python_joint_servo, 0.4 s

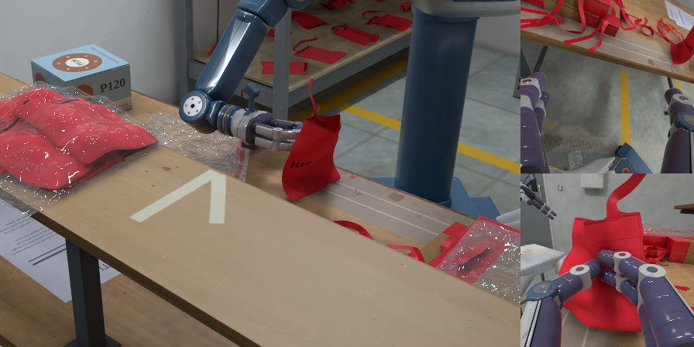R joints 91 49 48 84 -99 -54, 605 -462 865, 62 79 4, 78 -62 11, 0, tips 0 -14 144, 12 -2 145, -12 -1 144. L joints 135 -5 101 99 -45 -25, 642 36 911, 43 -70 -57, -66 -68 33, 126, tips 0 75 145, 12 -74 147, -12 -74 147. Torso joints 635. Camera 2009 -676 1598, -87 8 -49, 9 100 2
right.servo_j([1.597, 0.853, 0.829, 1.459, -1.728, -0.942])
right.gripper.move(0.000)
right.move_thumb(0.000, -0.014, 0.144)
right.move_index(0.012, -0.002, 0.145)
right.move_middle(-0.012, -0.001, 0.144)
left.servo_j([2.353, -0.087, 1.762, 1.728, -0.791, -0.438])
left.gripper.move(0.126)
left.move_thumb(0.000, 0.075, 0.145)
left.move_index(0.012, -0.074, 0.147)
left.move_middle(-0.012, -0.074, 0.147)
torso.move(0.635)

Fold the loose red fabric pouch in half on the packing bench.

right.servo_j([1.692, 0.887, 0.902, 1.339, -1.634, -0.932])
right.move_thumb(0.000, -0.008, 0.141)
right.move_index(0.012, -0.008, 0.142)
right.move_middle(-0.012, -0.005, 0.143)
left.servo_j([2.354, -0.086, 1.765, 1.729, -0.791, -0.440])
